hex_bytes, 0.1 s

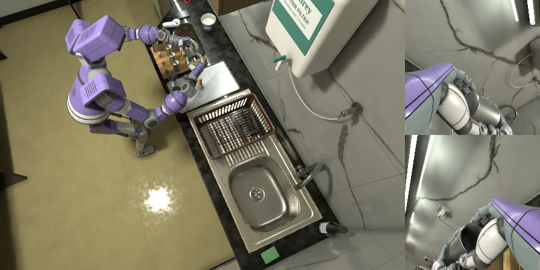R -84 1202 952, -38 0 93, 93 0 38, 47, tips 16 14 125, 24 76 125, 7 76 125, -11 43 56. L -102 1202 995, 38 0 -92, -92 0 -38, 65, tips 15 -7 125, 24 -87 126, 6 -87 126, -10 -40 66. Base. Camera 2293, -2 94 35, 100 2 0

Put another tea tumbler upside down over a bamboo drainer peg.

800800800800800800AB180080080080080080080080080080080080080080080080080080061C7FF7BA8007F484280080184F800800800800800800800
